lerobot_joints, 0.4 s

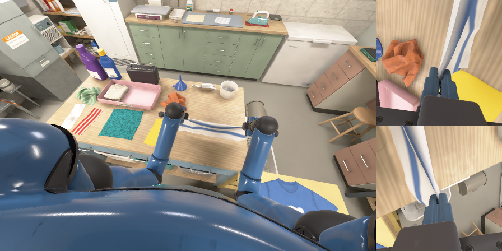R joints 2 6 126 1 -104 -92, 522 -228 186, 48 0 -88, 88 0 48, 2. L joints -13 7 126 -7 -104 -80, 516 142 186, 48 0 -88, -88 0 -48, 8. Torso joints 787. Base. Camera 96 15 798, 52 11 -85, 21 -98 0
{"right_j1.pos": 2.2, "right_j2.pos": 6.4, "right_j3.pos": 126.2, "right_j4.pos": 1.2, "right_j5.pos": -104.0, "right_j6.pos": -91.7, "right_grip.pos": 2, "left_j1.pos": -12.8, "left_j2.pos": 6.5, "left_j3.pos": 126.0, "left_j4.pos": -6.6, "left_j5.pos": -104.2, "left_j6.pos": -80.1, "left_grip.pos": 8, "t1.pos": 786.8, "forward.pos": 0.0, "left.pos": 0.0, "turn_left.pos": 0.0}

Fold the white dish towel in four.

{"right_j1.pos": 2.2, "right_j2.pos": 6.4, "right_j3.pos": 126.3, "right_j4.pos": 1.2, "right_j5.pos": -104.0, "right_j6.pos": -91.7, "right_grip.pos": 0, "left_j1.pos": -12.8, "left_j2.pos": 6.6, "left_j3.pos": 125.9, "left_j4.pos": -6.6, "left_j5.pos": -104.3, "left_j6.pos": -80.1, "left_grip.pos": 6, "t1.pos": 786.8, "forward.pos": 0.0, "left.pos": 0.0, "turn_left.pos": 0.0}
